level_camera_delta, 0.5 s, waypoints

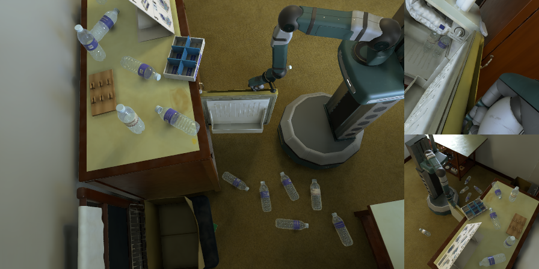R 150 1400 800, 0 100 0, -96 0 26, 0, tips 21 44 80, 19 39 121, 6 43 74. Base. Camera 2001, -11 93 35, 99 12 0

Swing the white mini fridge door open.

R476499627501526500500t500500500i499502501m500500500 B500500500
